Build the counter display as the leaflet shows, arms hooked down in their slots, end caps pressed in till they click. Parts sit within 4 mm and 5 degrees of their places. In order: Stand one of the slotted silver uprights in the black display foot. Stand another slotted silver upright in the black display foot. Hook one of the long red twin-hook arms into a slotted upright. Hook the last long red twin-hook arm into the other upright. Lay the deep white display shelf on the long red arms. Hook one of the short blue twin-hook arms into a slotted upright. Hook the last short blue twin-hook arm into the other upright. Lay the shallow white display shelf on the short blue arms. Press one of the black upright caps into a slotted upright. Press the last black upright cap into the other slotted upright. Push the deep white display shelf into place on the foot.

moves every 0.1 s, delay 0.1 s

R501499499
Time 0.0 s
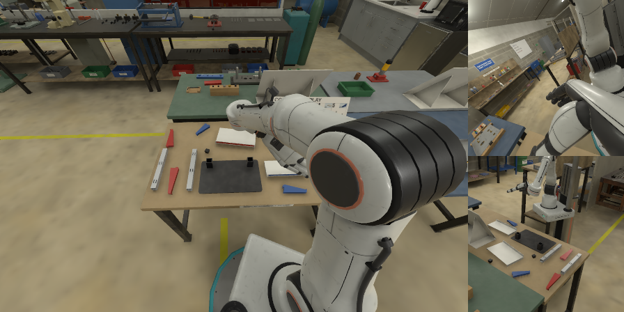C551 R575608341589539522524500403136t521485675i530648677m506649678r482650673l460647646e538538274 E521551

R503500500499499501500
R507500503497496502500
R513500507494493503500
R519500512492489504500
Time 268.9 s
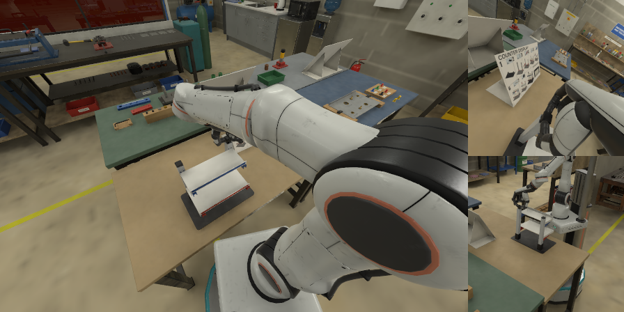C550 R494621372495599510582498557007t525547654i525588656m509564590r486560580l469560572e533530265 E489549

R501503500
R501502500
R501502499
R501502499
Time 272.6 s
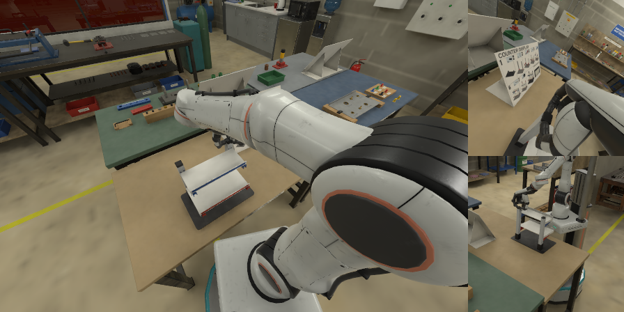C549 R494624373495599512582497557008t525546654i526586653m509564589r485561579l469560572e533530265 E489549

R501507500
R501507500
R501508500
R501509500
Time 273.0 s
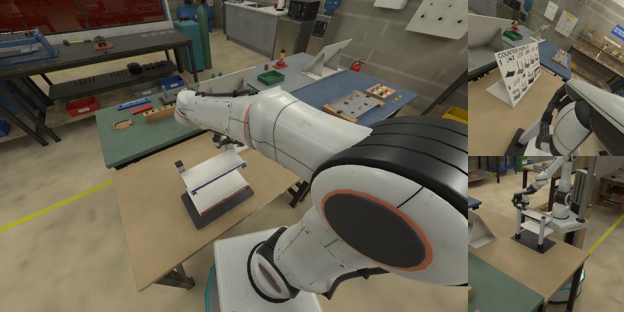C549 R494625373495599512583497556008t525545654i526586652m509564589r485561579l469560572e533530265 E489549

R501510500
Ri501493500
R501500500500500500500
R501500500499500500500
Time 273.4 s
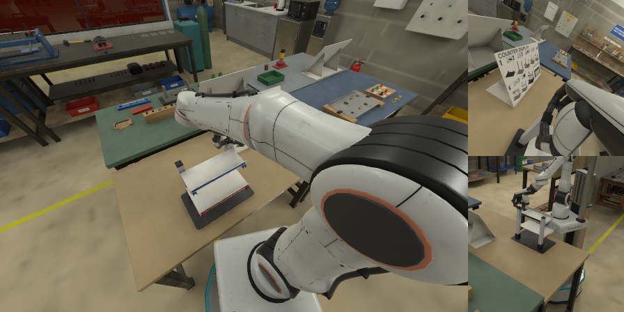C549 R494624373495599513583497556008t525545654i526586653m509564589r485561579l469560572e533531265 E489549

hold
hold
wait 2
R501503500498499500500
R501504500
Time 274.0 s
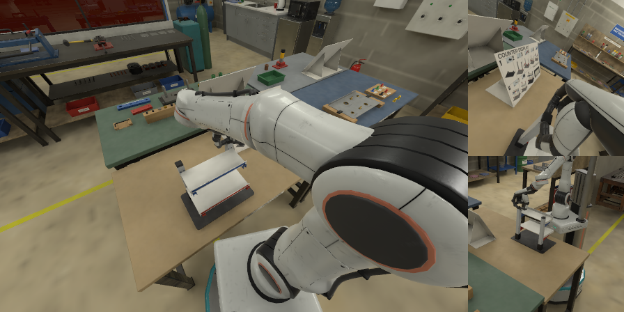C549 R494624373495599512583497556008t525545654i526586654m509564589r485561579l469560572e533530265 E489549

R501504500499500500500
hold
hold
R501505500
R501506500
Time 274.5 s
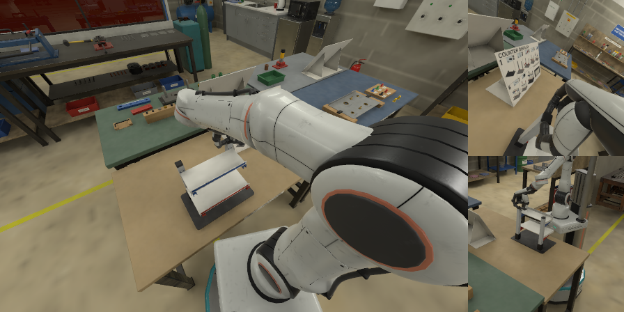C549 R494624373495599511582497557008t525545654i526586654m509564589r485561579l469560572e533530265 E489549

hold
hold
R501506500
R501507500
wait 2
R501506499498500501500
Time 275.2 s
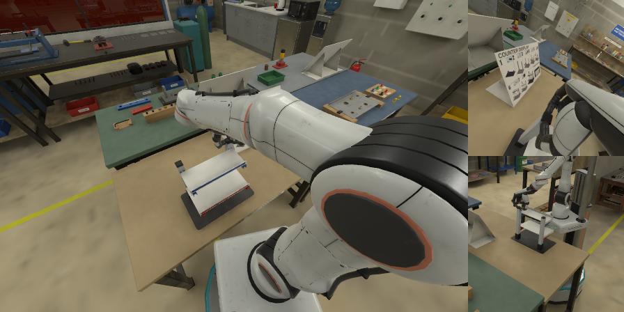C549 R494624373495599512582497557008t525545654i526586653m509564589r485561579l469560572e533530265 E489549

R501504499497500502500
R501503500497500503500
R502503500497500503500
R502503500497499503500t501510497i501492498
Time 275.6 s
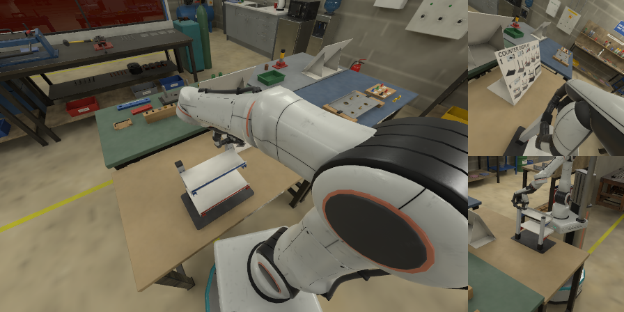C549 R494624373492599509582502557008t525545654i526586653m509564589r485561579l469560572e533530265 E489549

hold
R501503499498500501500
hold
hold
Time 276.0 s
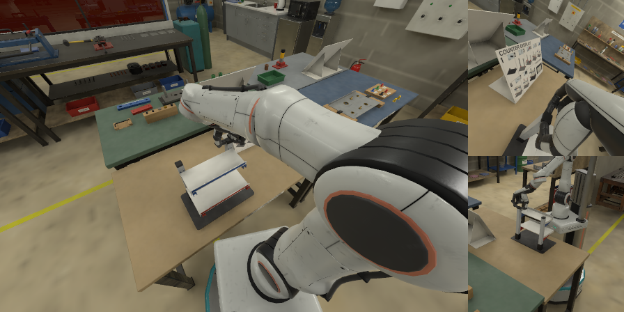C549 R494624373490599507582504557008t525545655i526586653m509564589r485561579l469560572e533530265 E489549

hold
R501501499500500501500
R501501499502500502500
R501502500504500503500
hold
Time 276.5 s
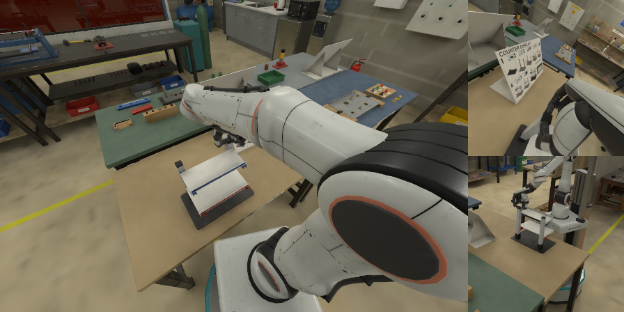C550 R494624373487599510582505557008t525545655i525586654m509564589r485561579l469560572e535531262 E489549

hold
hold
R501503500
R501504500
R501505500
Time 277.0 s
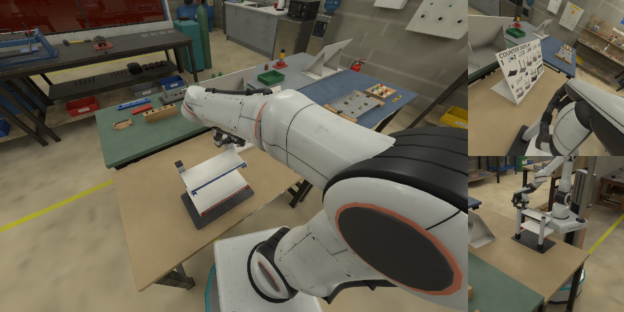C549 R494624373487599511582505557008t525545655i526586654m509564589r485561579l469560572e535531262 E489549

R501506500
R501507500
R501507500
R501508500
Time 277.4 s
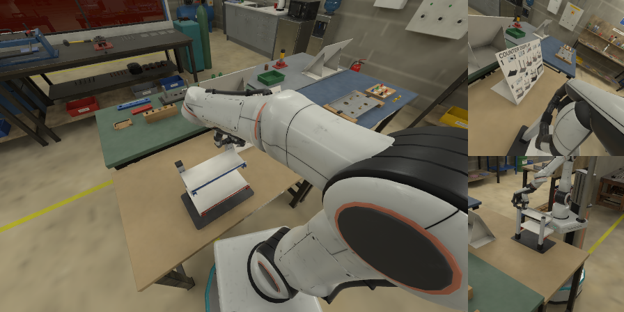C549 R494624373487599511582504557008t525545655i526585653m509564589r485561579l469560572e535531262 E489549

R501509500
R500510500
R500511500t501512495i501494501
R501512500
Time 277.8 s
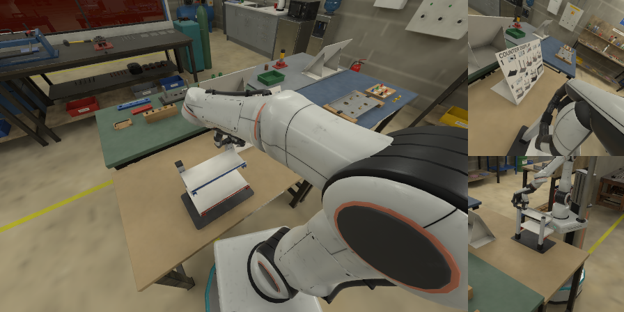C549 R494625373487598512582504557009t525544655i526585651m509564589r485561579l469560572e535531263 E489549

R500500501500500500500
R500500500
R500502500499500501500
R501503500
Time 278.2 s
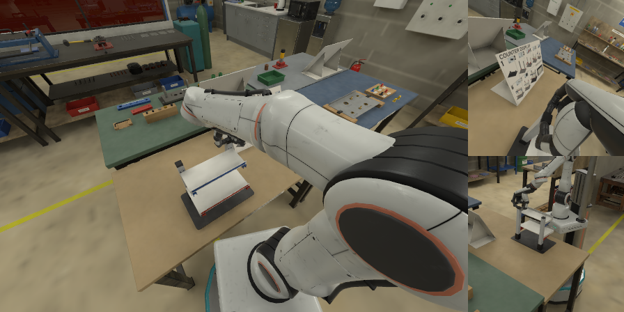C549 R494624373488598512582503557008t525545654i526586654m509564589r485561579l469560572e535531262 E489549

Rt501511496i501492497
hold
hold
R501504500
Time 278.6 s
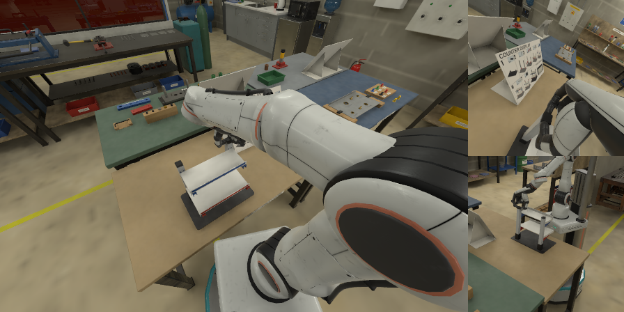C549 R494624373487598511582504557008t525545654i526585654m509564589r485561579l469560572e535531262 E489549

hold
R501504499
hold
hold
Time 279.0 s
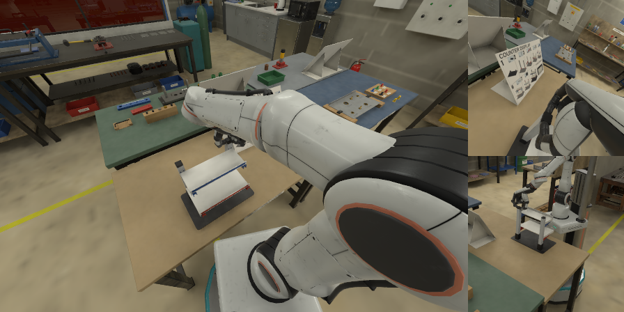C549 R494624373487598511582504557008t525545654i526585653m509564589r485561579l469560572e535531262 E489549

R501505500
R501506500
hold
hold
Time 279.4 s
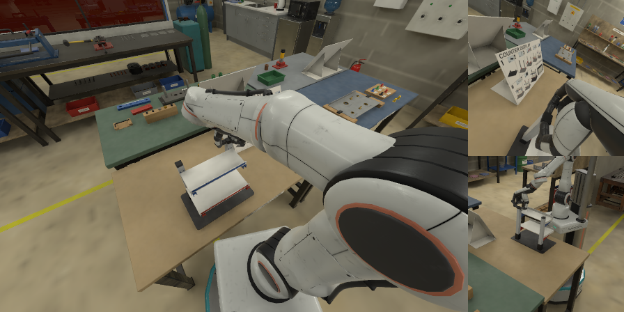C549 R494624373487598512582504557008t525545654i526585653m509564589r485561579l469560572e535531262 E489549

R500506500
R500507500
hold
hold
R501508499t501511497
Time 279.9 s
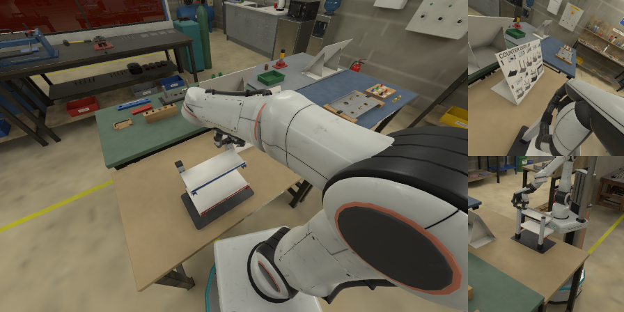C549 R494624373487598512582504557008t525545654i526585652m509564589r485561579l469560572e535531262 E489549

hold
hold
R501505500
R501503500t500509497i500495500
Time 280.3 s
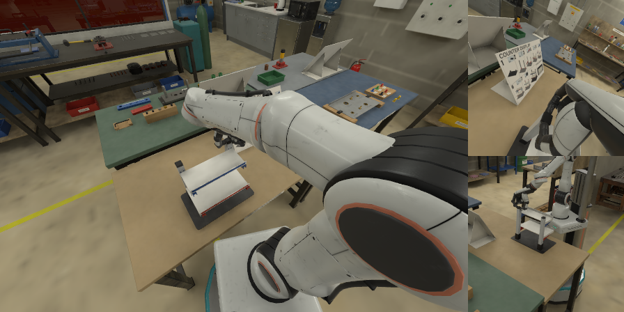C549 R494625373487598512582504557009t525544655i526585652m509564589r485561579l469560572e535531262 E489549

R501503500t500503499i500498500
Rt500499500i500500499
R501503499t500499500i500501500
Rt500499499i500502500
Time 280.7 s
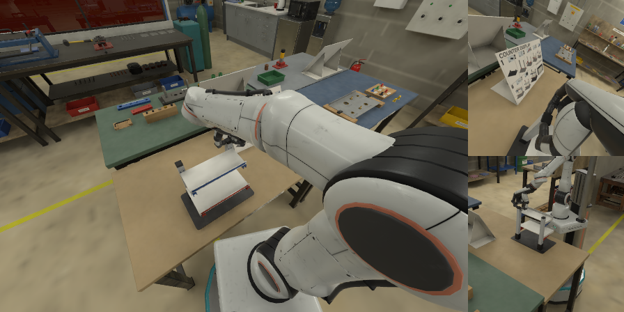C549 R494625373487599511582504557011t525542655i526585651m509564589r485561579l469560572e535531262 E489549

Rt500498500i499503501
Rt500494501i499507502m500499503r500499502l500499502
Rt499495500i498510505m500499508
Rt499498499i498512506m500497510r500499507l501497507
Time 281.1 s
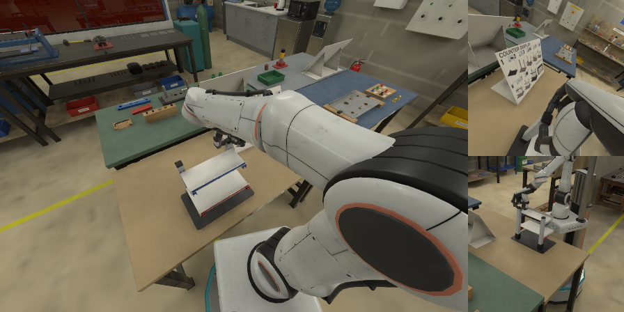C549 R494625373487599511582505557017t525538656i525589652m509563591r485560580l468559573e535531262 E489549

Ri499504503m500499510r500499505l502496506
R501498500i500499501m500500508r500498509l501498507
R501490500i500498500r500498507l501500505
R500481500500500499500r500499506l500501504
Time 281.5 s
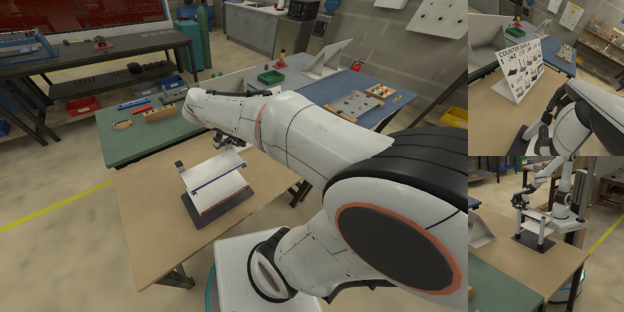C550 R494625373487599511582505557020t524537655i524596657m509561604r486558589l469555581e535531262 E489549

R499479498503500493500m500500501l501500503
R498482496507501487500
R496484495508501485500
R496485495508500485500
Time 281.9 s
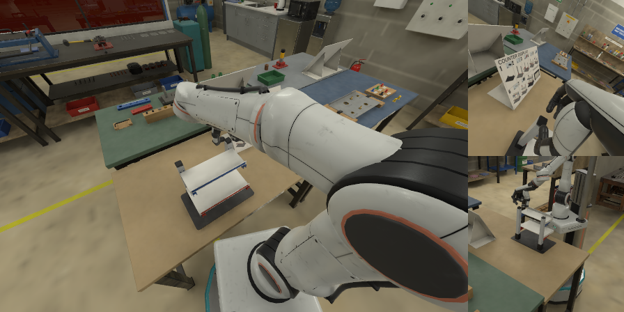C550 R494616372499598518582490556020t524538655i524596657m509561605r486557594l470555585e535531263 E489549

R498491497505500490500
hold
hold
hold
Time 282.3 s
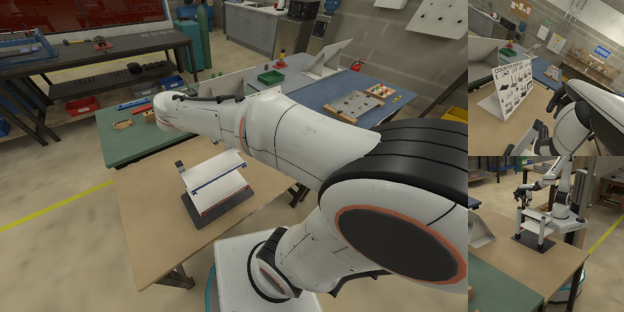C549 R494613372511597524580477555020t524538655i524596657m509561605r486557594l470555585e534530264 E489549

hold
Rt518510503i500507503m499500508r500500502
Rt551534499i496549510m497516545r500500524l500499506
Rt565559483i506586497m496577572r495538568l495510541
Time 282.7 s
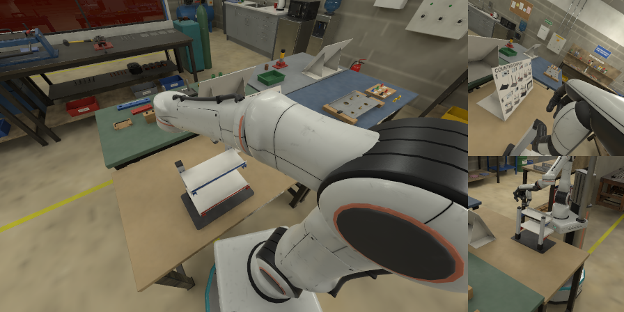C549 R494613371511597524580478556016t549550659i522613664m508562623r486555602l470555587e534530264 E489549

Rt547575462i514587477m497638538r490612563l483559562
Rt506575450i513547478m501632486r491637517l469606532
Rt487549466i508515488m502572465r495600474l480601491
Rt491522480i503506493m501515488r500527485l494547481
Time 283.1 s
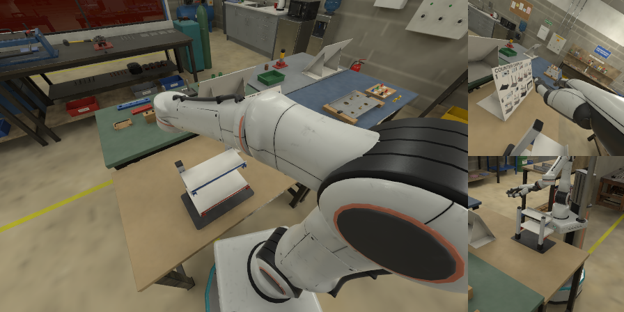C550 R494613371511597524580478556043t589640608i536697645m506713650r475694651l443656636e534530264 E489549

R500500500t495502500i497490510m500488510r500501498l501514489
Rt496480515i488447535m499430531r502463520l501494505
Rt483459522i487402539m500372500r505404514l508449520
Rt468443512i494396519m502377451r509373464l520398496
